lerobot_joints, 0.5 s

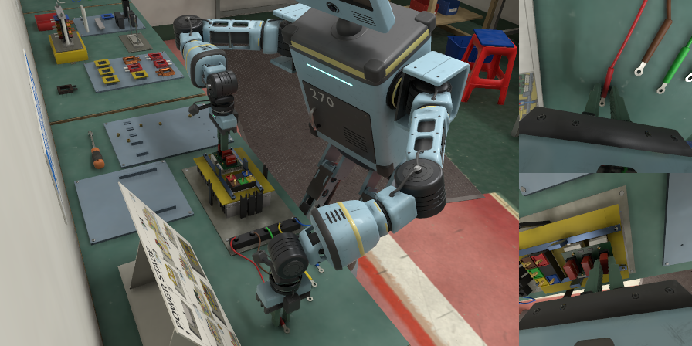R joints 113 51 -98 129 84 -84 94, 379 -198 108, 0 0 -100, -27 -96 0, 12. L joints 107 36 -105 63 -86 70 103, 613 326 8, 1 0 -100, -97 24 -1, 17. Torso joints 432. Base. Camera 1088 752 911, -53 -59 -61, -76 65 3
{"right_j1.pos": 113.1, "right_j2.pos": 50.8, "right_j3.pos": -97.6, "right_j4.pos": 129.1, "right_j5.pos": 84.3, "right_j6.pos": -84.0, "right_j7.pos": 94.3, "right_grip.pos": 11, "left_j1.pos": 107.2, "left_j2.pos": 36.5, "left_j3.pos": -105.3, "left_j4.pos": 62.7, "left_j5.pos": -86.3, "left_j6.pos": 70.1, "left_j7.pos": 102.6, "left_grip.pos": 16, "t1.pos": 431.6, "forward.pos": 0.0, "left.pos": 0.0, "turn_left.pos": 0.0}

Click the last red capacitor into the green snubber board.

{"right_j1.pos": 111.4, "right_j2.pos": 50.6, "right_j3.pos": -98.5, "right_j4.pos": 128.5, "right_j5.pos": 82.2, "right_j6.pos": -82.9, "right_j7.pos": 94.1, "right_grip.pos": 0, "left_j1.pos": 107.1, "left_j2.pos": 36.2, "left_j3.pos": -105.3, "left_j4.pos": 62.3, "left_j5.pos": -86.3, "left_j6.pos": 70.1, "left_j7.pos": 102.5, "left_grip.pos": 16, "t1.pos": 431.0, "forward.pos": 0.0, "left.pos": 0.0, "turn_left.pos": 0.0}
